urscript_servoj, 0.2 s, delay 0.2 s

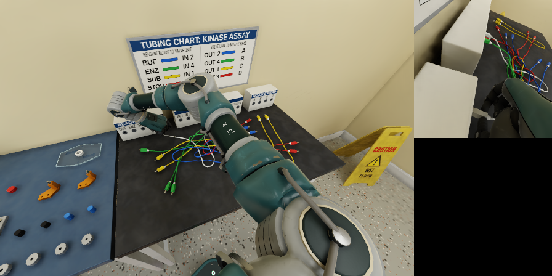R joints 93 21 -114 57 -98 100 -17, 654 -229 39, 23 -8 -97, -56 -83 -7, 2, tips 16 35 106, 19 59 108, 6 46 62, -10 43 56, -22 42 51. Torso joints 665. Base. Head -41 46. Camera 115 -54 538, 53 -45 -72, -65 -76 0
servoj([1.6242, 0.3627, -1.9936, 0.9906, -1.7054, 1.7368, -0.2887])
rq_move(250)
set_thumb([0.016, 0.035, 0.106])
set_index([0.019, 0.059, 0.108])
set_middle([0.006, 0.046, 0.062])
set_ring([-0.010, 0.043, 0.056])
set_little([-0.022, 0.042, 0.051])
set_torso([0.665])
set_base([0.000, 0.000, 0.0000])
set_head([-0.7073, 0.8043])

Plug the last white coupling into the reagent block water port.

servoj([1.6172, 0.3527, -1.9874, 0.9436, -1.6940, 1.7421, -0.3190])
rq_move(255)
set_thumb([0.021, 0.056, 0.093])
set_index([0.022, 0.039, 0.094])
set_middle([0.006, 0.046, 0.063])
set_ring([-0.010, 0.044, 0.056])
set_base([0.000, 0.000, 0.0001])
